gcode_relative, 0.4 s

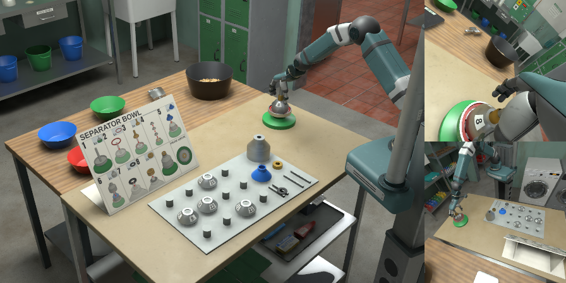R 725 87 133, -1 3 -100, 100 6 -1, 77, tips 15 1 125, 24 92 125, 6 92 125. Base. Camera -883 1121 1158, 76 -34 -55, -41 -91 0

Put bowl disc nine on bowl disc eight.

G91 G1 X-53.9 Y74.8 Z16.0 A-0.2 B-0.3 C7.6 S76.5
